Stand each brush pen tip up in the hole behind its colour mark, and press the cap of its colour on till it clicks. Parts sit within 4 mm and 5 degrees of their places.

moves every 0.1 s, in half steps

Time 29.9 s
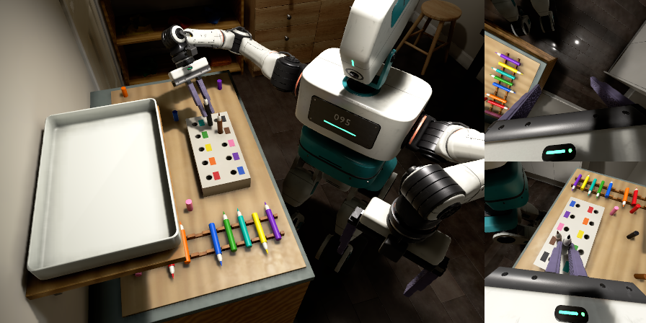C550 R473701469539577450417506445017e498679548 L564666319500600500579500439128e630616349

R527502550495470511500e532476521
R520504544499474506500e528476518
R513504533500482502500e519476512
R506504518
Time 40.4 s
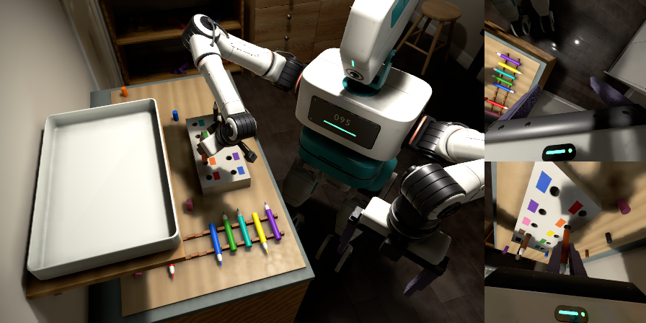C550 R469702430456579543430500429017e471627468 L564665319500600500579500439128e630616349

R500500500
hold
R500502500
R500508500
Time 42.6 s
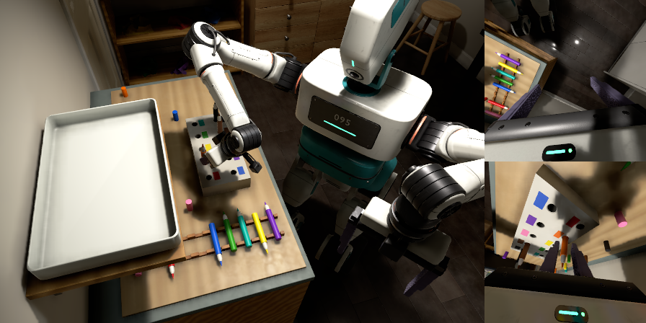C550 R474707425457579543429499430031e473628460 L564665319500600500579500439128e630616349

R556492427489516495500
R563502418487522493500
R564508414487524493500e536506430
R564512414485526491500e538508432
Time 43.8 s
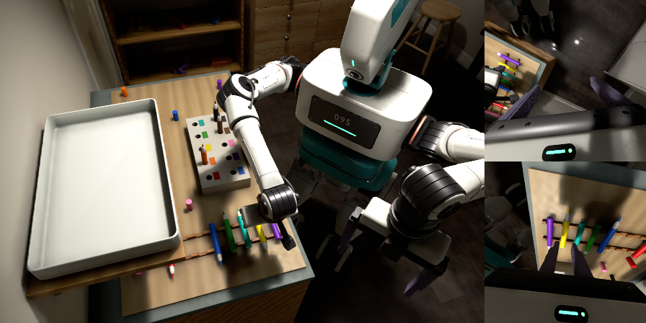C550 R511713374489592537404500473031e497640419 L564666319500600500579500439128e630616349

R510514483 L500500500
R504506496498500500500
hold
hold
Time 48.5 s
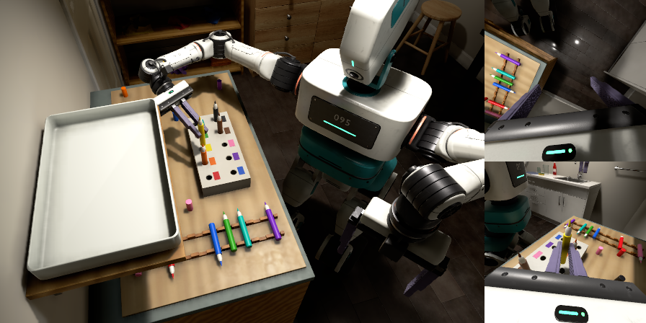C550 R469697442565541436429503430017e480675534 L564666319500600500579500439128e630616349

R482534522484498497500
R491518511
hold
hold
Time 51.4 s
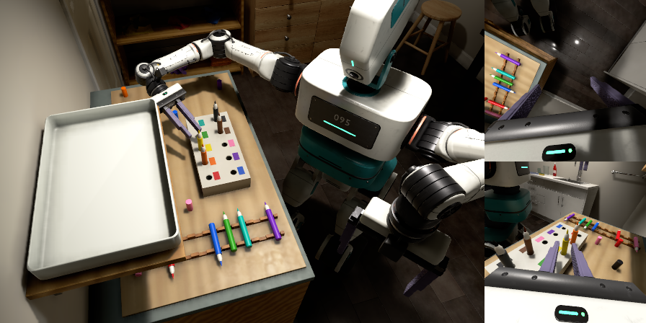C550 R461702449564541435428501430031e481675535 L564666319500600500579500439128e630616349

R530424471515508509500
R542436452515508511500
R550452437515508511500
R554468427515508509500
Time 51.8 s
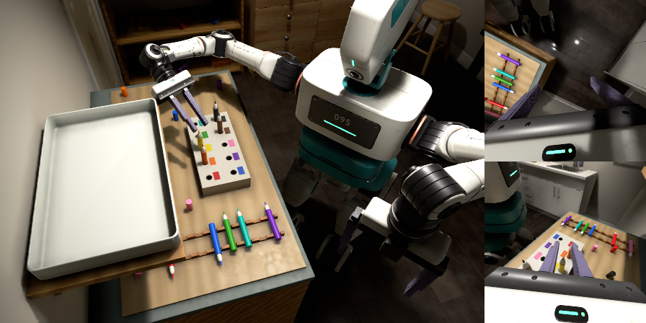C550 R470688439556553437424503435031e480675535 L564666319500600500579500439128e630616349

R553480421515510509500
R551490417515510511500
R548498415513508511500
R542504412513508509500
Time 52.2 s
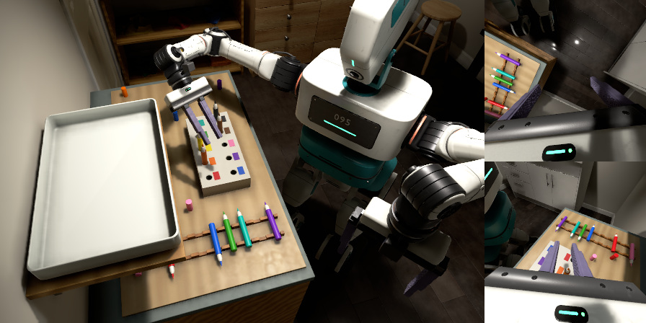C550 R480685421547565440420504441031e474668527 L564666319500600500579500439128e630616349

R536510410513510507500
R524520407511512505500
R512530407509514505500e470462430
R496548414504518504500e479472444
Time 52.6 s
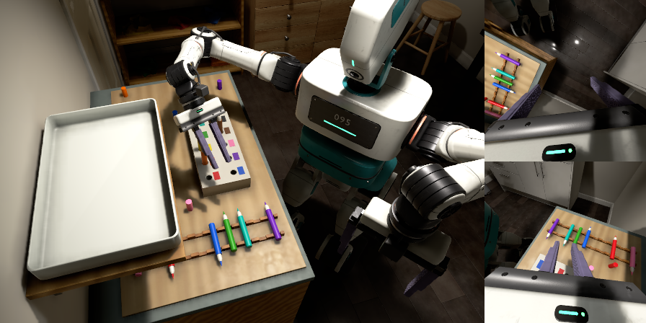C550 R486689401539572443415505448031e465660512 L564666319500600500579500439128e630616349

R487564421498522504500
R493574426496524502500
R506574431496524502500
R514570436496522504500
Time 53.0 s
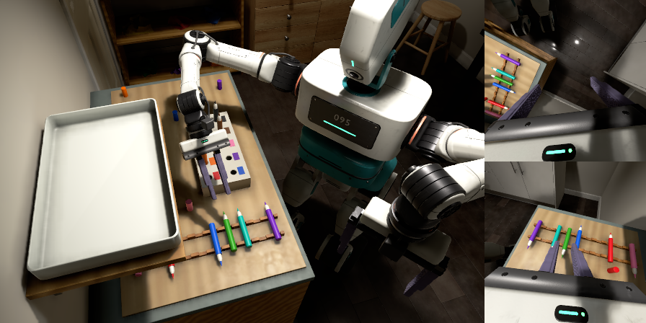C550 R486704385528572437407503462031e462658502 L564666319500600500579500439128e630616349

R517564444496520504500
R514550457498516502500
R511536471498512502500e497488464
R505520486
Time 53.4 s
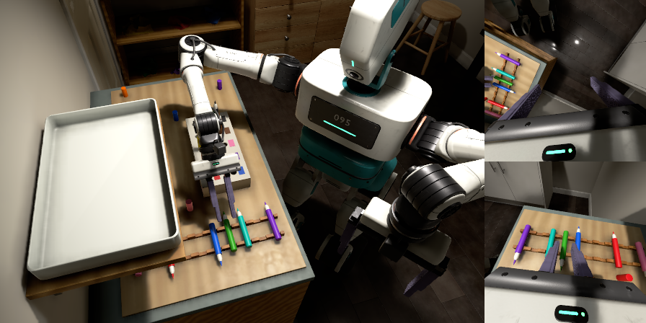C550 R489714375520572433404501472031e460656492 L564666318500600500579500439128e630616349

R500506496
hold
hold
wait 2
R501520494
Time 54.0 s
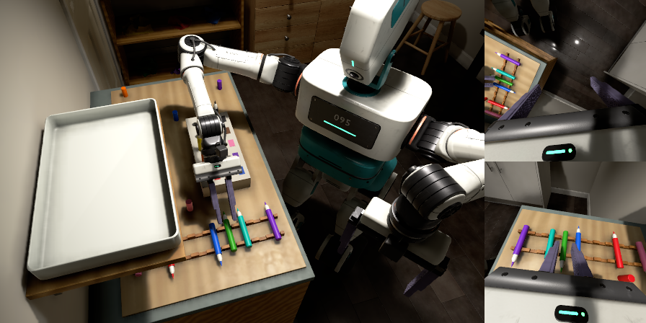C550 R489715374518572432403500474031e460656492 L564666319500600500579500439128e630616349

R503540488502500500500
R505548484
R505544486
R505532489
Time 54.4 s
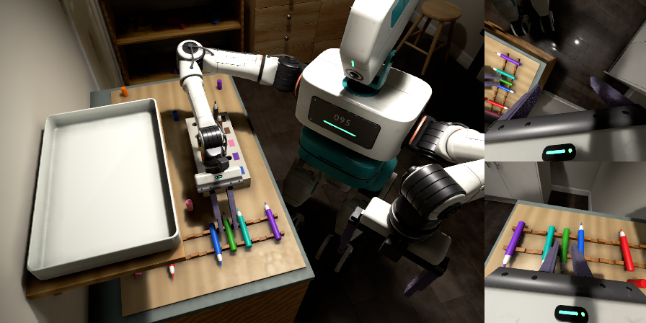C550 R490723371518572433403500474031e459658487 L564666318500600500579500439128e630616349

R501520492
R500510496
hold
R500500500
R500500500500500500469
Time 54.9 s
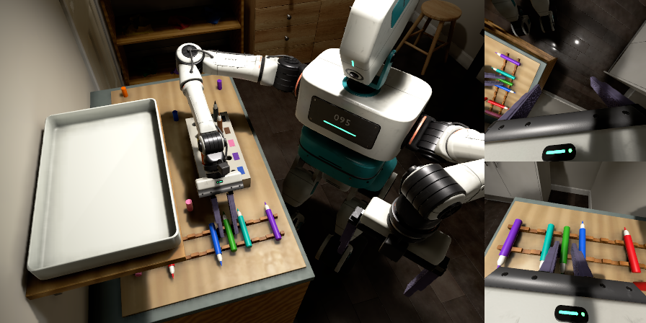C550 R490727370518572433403500474031e459659485 L564666319500600500579500439128e630616349

hold
hold
hold
hold
hold
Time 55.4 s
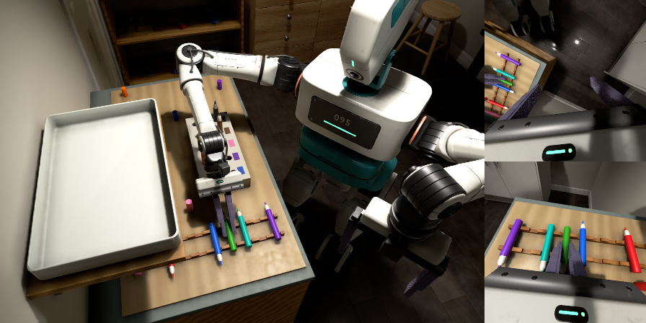C550 R490727370518572433403500474017e459659485 L564666319500600500579500439128e630616349

R500482498
R498460500500502500500
R497440510503506494500
R494430521507512485500e505478532
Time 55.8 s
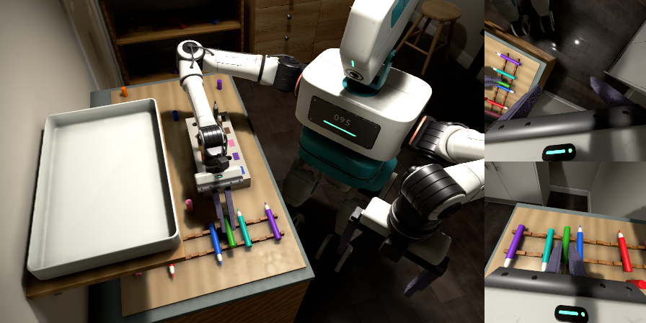C550 R490722370518572433403501475017e459657487 L564666318500600500579500439128e630616349

R491432529508518479500e507480535
R487440535510522475500
R487448537512524473500
R487454537512524475500
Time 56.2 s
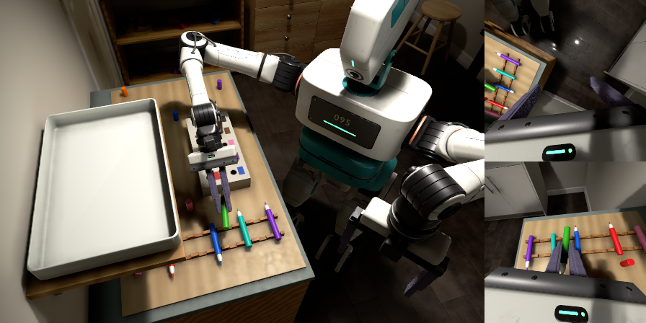C550 R487706378521573435402521493017e461654496 L564666319500600500579500439128e630616349

R486458539512524475500
R488460541512524475500
R488462541512526477500
R490464543512526477500
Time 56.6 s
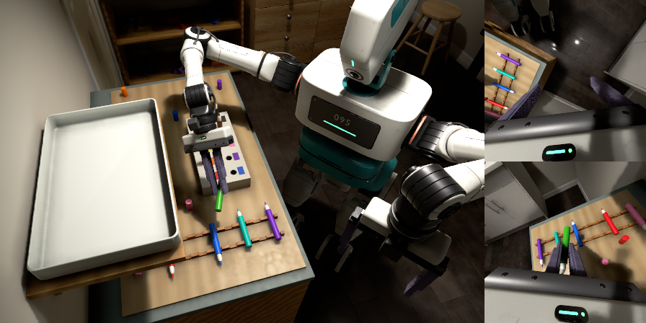C550 R485697387522574437409539513017e463654504 L564666319500600500579500439128e630616349

R492466547514526477500
R494468547514526477500
R498468548514526479500
R501468550514526481500
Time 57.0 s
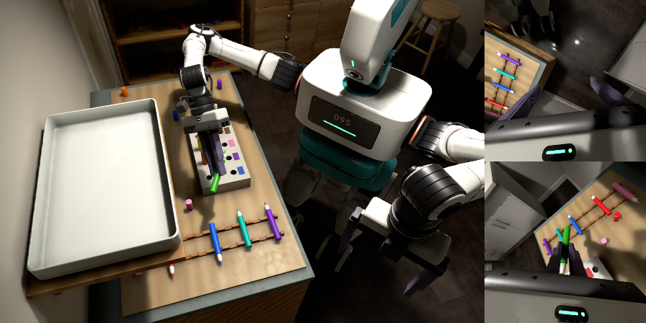C550 R484690396523576439420550532017e465656511 L564666319500600500579500439128e630616349

R503468550514526481500
R503470550514526481500
R502474548516526480500
R502476546518526480500
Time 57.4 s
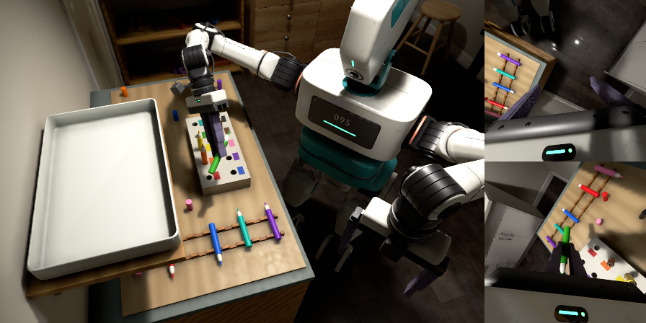C550 R484684407523579443437557553017e468658516 L564666319500600500579500439128e630616349

R502478540518526480500
R501478536518526480500
R501480532520526480500
R503482528520524480500
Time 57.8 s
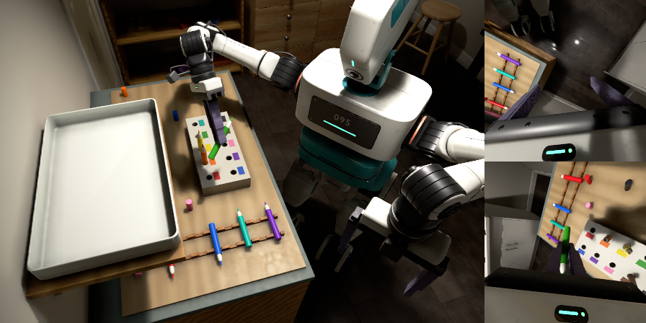C550 R485678417525583450461556573017e468657517 L564666319500600500579500439128e630616349

R498484526520522480500
R492486527520522480500
R480488526520522478500e502486500
R470488527518520476500e502490500
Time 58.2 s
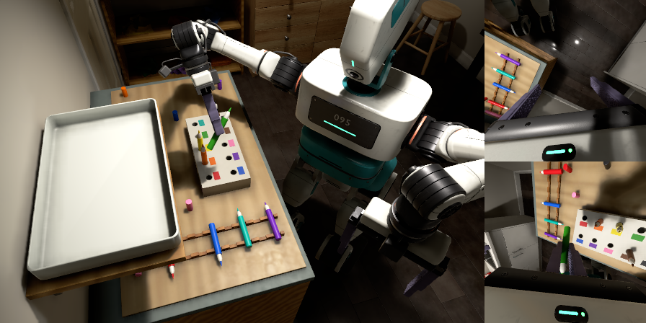C550 R483675423530585458484548586017e468655516 L564666319500600500579500439128e630616349

R463492532518520474500
R459498538518520474500
R463506539518520476500
R467516539518522476500
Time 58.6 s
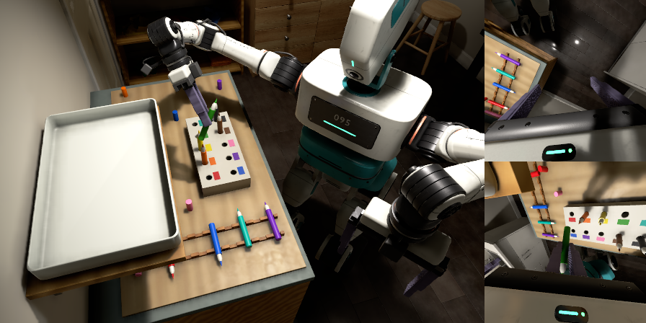C550 R475674431541583463506538592017e468656517 L564666319500600500579500439128e630616349

R465526535516524478500
R461532530514526479500
R456536524512528481500
R454540524510530483500
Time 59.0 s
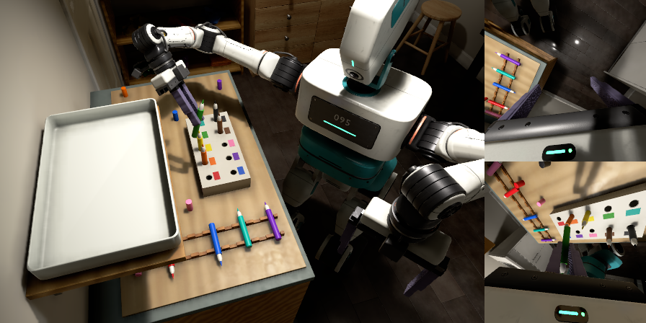C550 R467681438548579463530525592017e469661520 L564666319500600500579500439128e630616349

R459544532509532483500
R468546541507532483500
R482548548507530483500
R497548553506530481500
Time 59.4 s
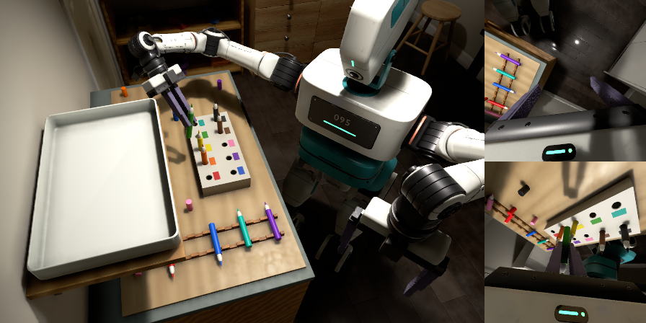C550 R460689445548576456551516584017e474670528 L564666319500600500579500439128e630616349

R507546554506526479500
R511542551508522481500e535548533
R510534541509516485500e528538524
R507522530505510489500e519524514
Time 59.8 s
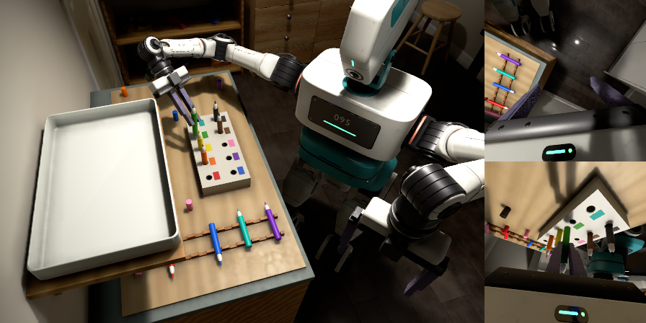C550 R462700457550570450569503572017e482680535 L564666319500600500579500439128e630616349

R503510516503506494500
hold
hold
hold
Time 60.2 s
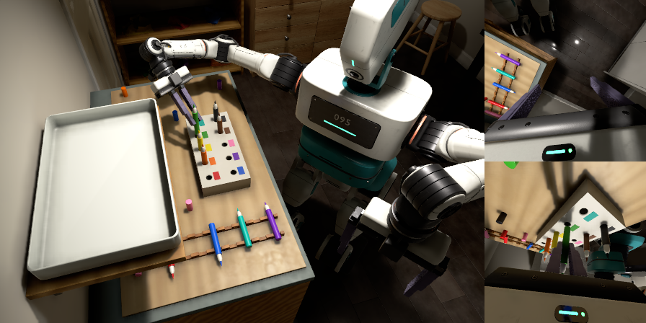C550 R462701459551570449571500571017e483682536 L564666318500600500579500439128e630616349

R500508498
R498518498
R498524500
R500528500498500500500
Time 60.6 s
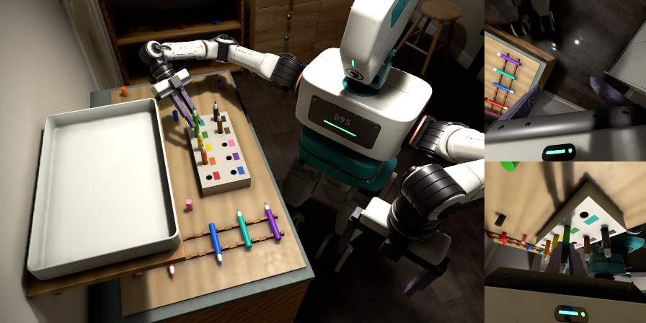C550 R462704459551570449571500571017e484682537 L564666318500600500579500439128e630616349

R500536500
R500546500
R500538500
R500528500500500500514e504510502
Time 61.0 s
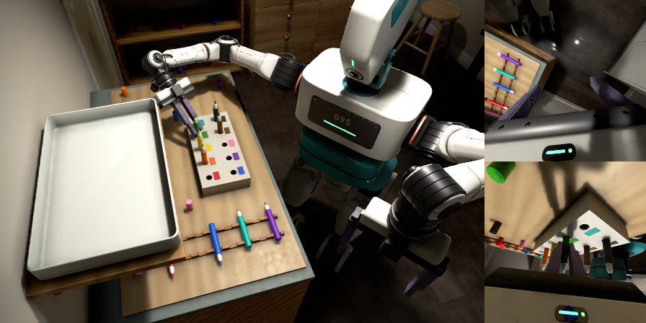C550 R462713459551569449571500571017e486683538 L564666319500600500579500439128e630616349

R500516500
hold
hold
hold
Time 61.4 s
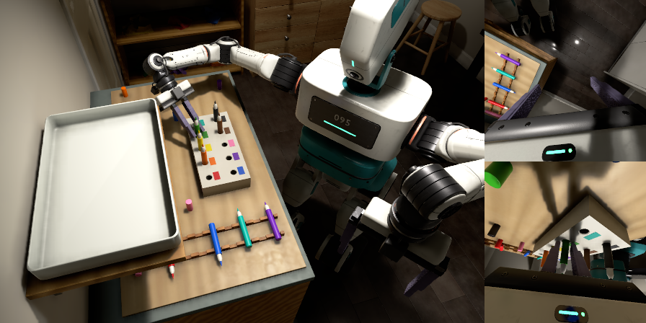C550 R462715459551569449571500571031e486684538 L564666319500600500579500439128e630616349

hold
hold
hold
hold
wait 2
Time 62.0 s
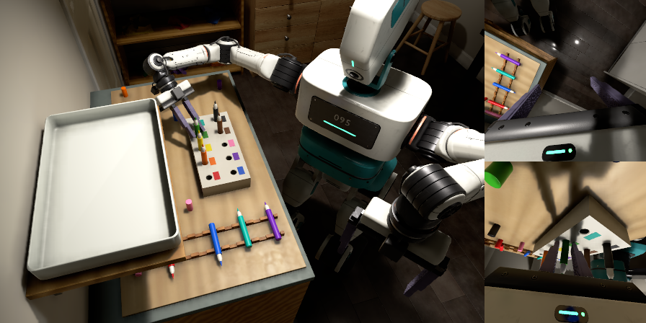C550 R462715459551569449571500571031e486684538 L564666319500600500579500439128e630616349

R485472513
R470450525500500502500
R466460519497500506500e489480495
R466484505493498511500e492480497
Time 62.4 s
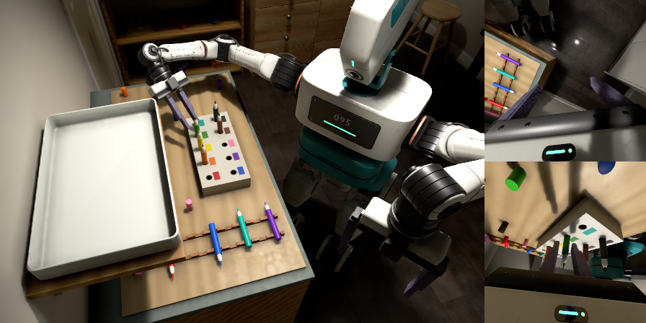C550 R457707462549570448571503571031e484681537 L564666319500600500579500439128e630616349

R465506487489492513500e487484491
R463522471488486517500e480484484
R464534459486480521500e476480478
R472538452486476523500e476480476
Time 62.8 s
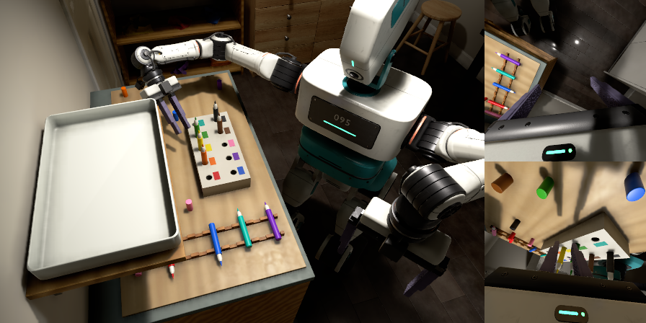C550 R449711457546571447562518577031e480677534 L564665319500600500579500439128e630616349

R482532451484476524500e480484480
R490522457484478526500e489490489
R497512462484480528500
R499504464482480528500
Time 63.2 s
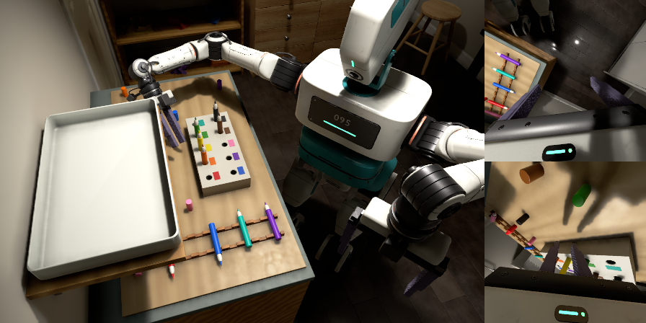C550 R446717448542574447542537583031e477674531 L564666318500600500579500439128e630616349

R499502464482480528500
R499502466485482530500
R501498466485482530500
R501496466482480528500
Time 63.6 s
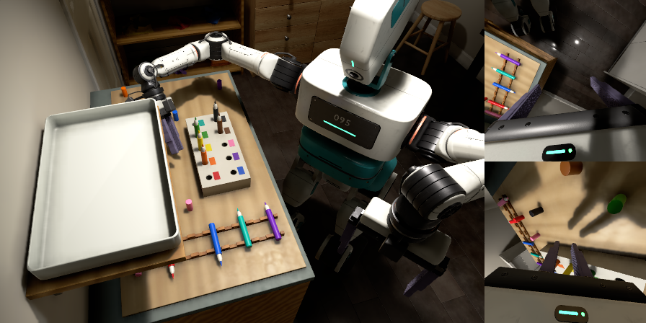C550 R446717441534575444522552583031e477674531 L564666319500600500579500439128e630616349

R499496466482480528500
R501496466484480528500
R501494466484480528500
R501494466482480528500
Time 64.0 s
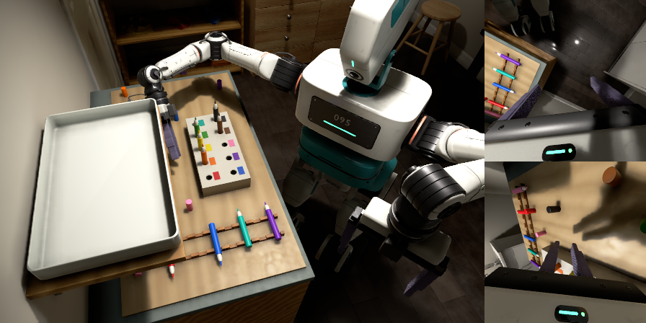C550 R446716433527575440497563577031e476674530 L564666319500600500579500439128e630616349

R501494464482480528500
R499494462484480528500
R496492460484480528500
R494494456484480528500
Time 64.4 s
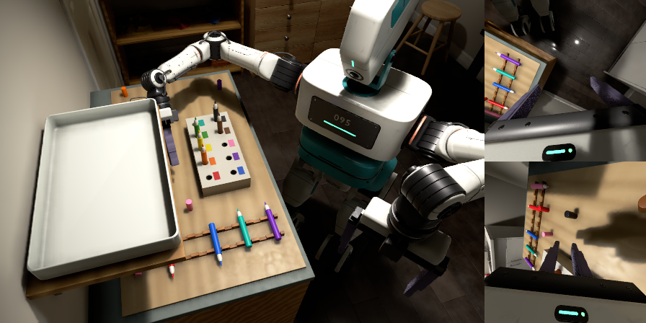C550 R446714424521572434468569565031e475673529 L564666318500600500579500439128e630616349

R491496451486478527500
R489496447488476527500
R485498443488476527500
R483500441486476525500
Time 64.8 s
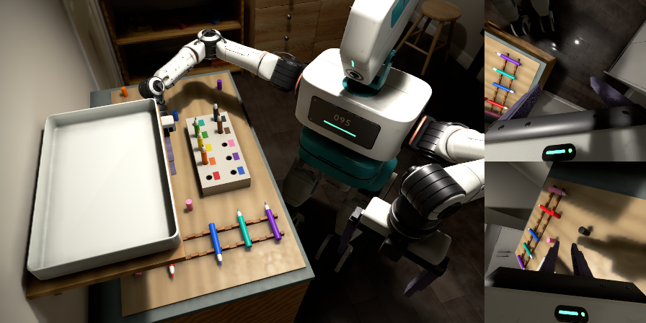C550 R443713412518570431443565551031e471667523 L564666319500600500579500439128e630616349

R482502439486476525500
R480502438488476527500
R480502438488476527500
R480504438488476527500
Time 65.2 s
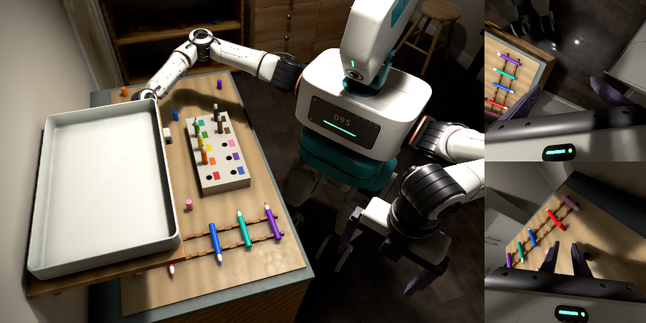C550 R439714399518568428423555533031e465662511 L564666318500600500579500439128e630616349

R480506438488476527500
R480504436486476527500
R480506436486476527500
R480506436488476527500
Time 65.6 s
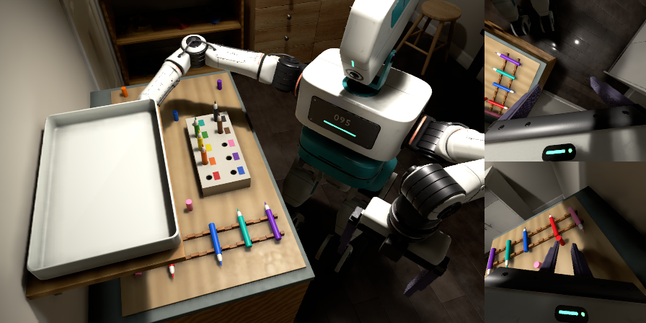C550 R434715385518565426409540513031e461660498 L564666319500600500579500439128e630616349

R480506436488476527500
R480506438488476527500
R478506438488476527500
R480504436490476527500
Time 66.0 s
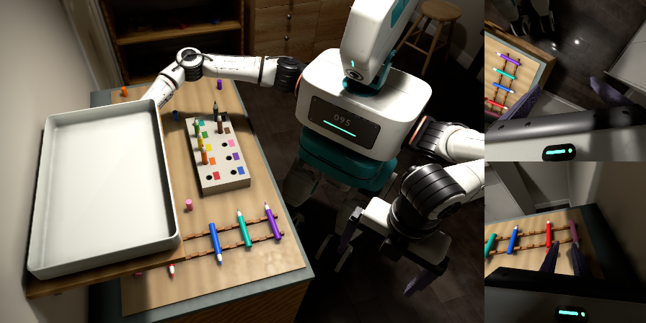C550 R429717371519563424402521492031e458663483 L564666319500600500579500439128e630616349

R480502440490478525500
R483500445492480523500
R486502457494484519500
R491504469495490514500
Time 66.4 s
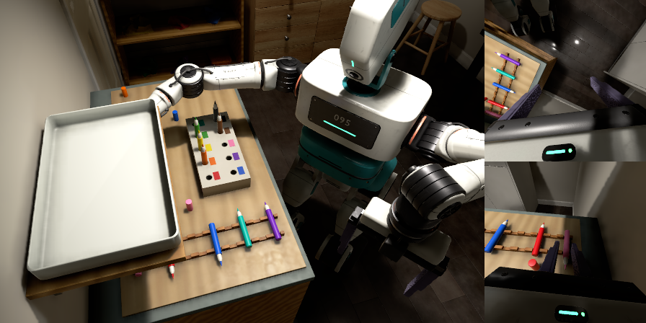C550 R426717359521562424403504476031e459667468 L564666318500600500579500439128e630616349

R495502484497496508500
R498500496
R500500500500500500500
hold
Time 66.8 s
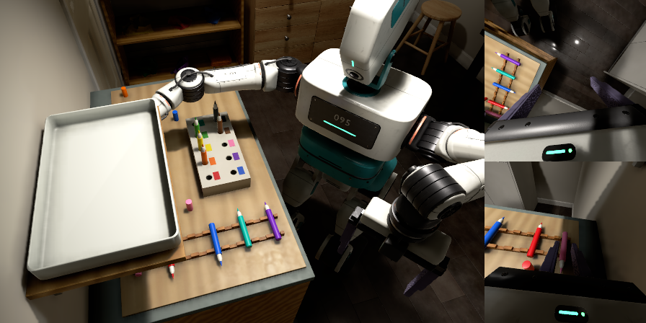C550 R425717357520561424403500474031e459667466 L564666319500600500579500439128e630616349

hold
R503516494
R507532487
R506538481
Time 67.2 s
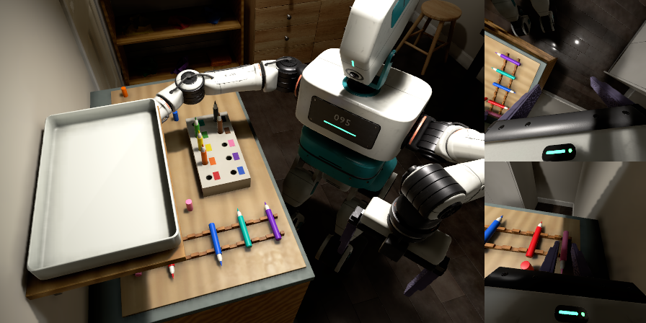C550 R426720356520562424403500474031e460669464 L564666319500600500579500439128e630616349

R504534482
R505526486
R503518492
hold
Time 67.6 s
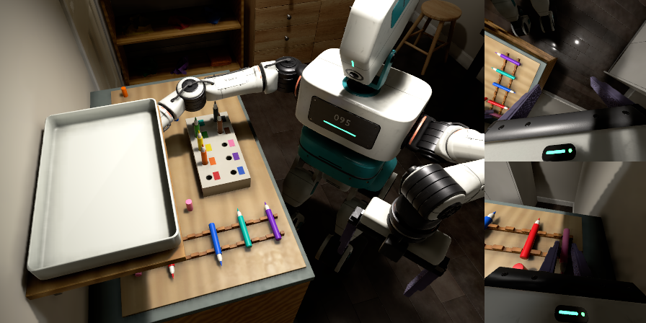C550 R427727352520562424403500474031e461672460 L564666319500600500579500439128e630616349

R500502498
R498500500500500500469
R500502500
hold
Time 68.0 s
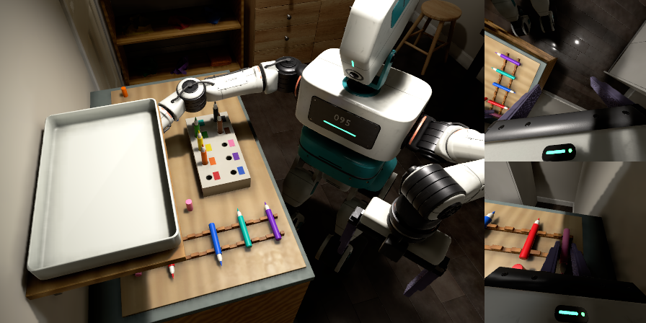C550 R427727352520561424403500474017e461673460 L564666319500600500579500439128e630616349

hold
hold
hold
R500482500
R504462502
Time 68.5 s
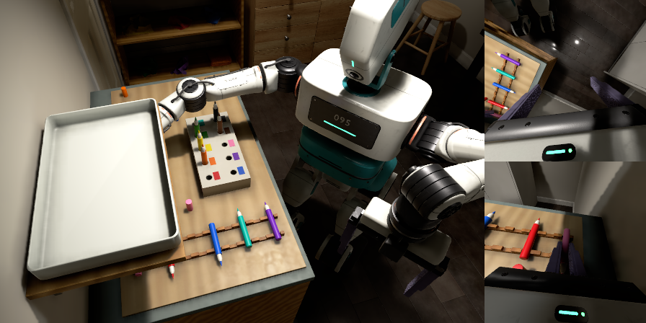C550 R427726352520562424403500474017e461672460 L564666318500600500579500439128e630616349

R528452503496502500500e490462539 Le500500498
R557456507494504501500
R579466511492504501500
R594476514492504501500
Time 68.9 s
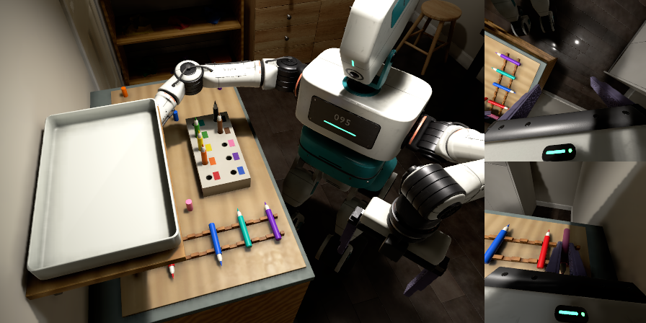C550 R437717353517559421403498477017e458664473 L564666319500600500579500439128e630616349

R600490521496504500500
R599498531500504502500
R595502546509502505500
R588502558519500508500e513438533
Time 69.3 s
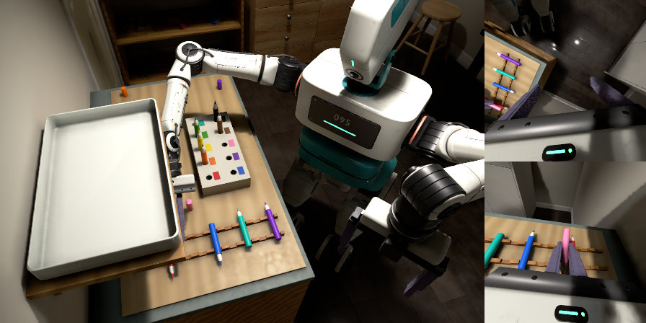C550 R458716360513559420402495481017e459655485 L564666319500600500579500439128e630616349

R578496567527500510500e513450531
R567492572533502509500e511470527
R555488573537502509500e506484522
R549486572537500509500e505488510
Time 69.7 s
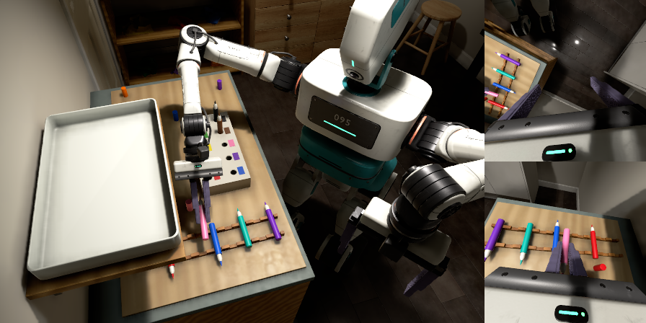C550 R474714375507576435402492481017e462647492 L564666319500600500579500439128e630616349

R545484572537498509500e508476499
R543484572537498511500e511466491
R543482570537500511500e512460483
R541482571539500508500e516454476
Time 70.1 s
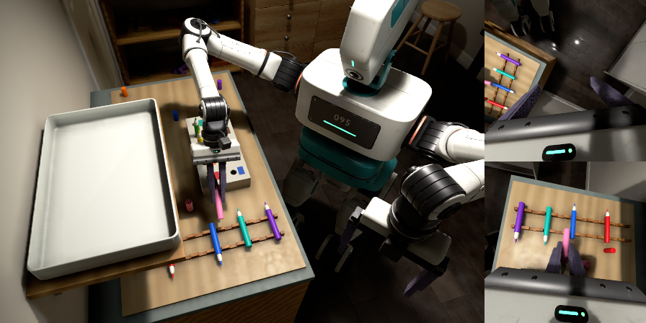C550 R483710390501590457403490478017e464640491 L564666319500600500579500439128e630616349

R541482571539498508500
R541480571537498509500
R539480571537500509500
R537482571539500508500
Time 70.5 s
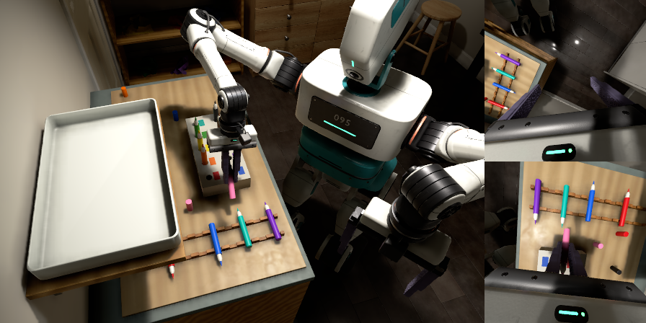C550 R492706405495598482403490476017e468631486 L564666319500600500579500439128e630616349

R532484569539498508500e523456466
R528486570537498507500e525460470
R520488570537500507500e522470472
R513490571537502507500
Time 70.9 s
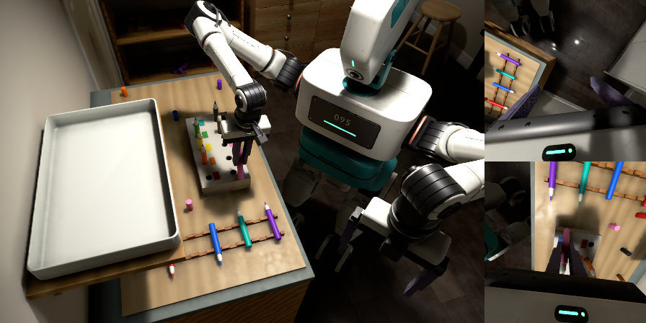C550 R498703420489599510404492473017e473623480 L564666319500600500579500439128e630616349

R502490570537502507500
R490494569537500507500
R474496571537500507500
R462496570537502505500
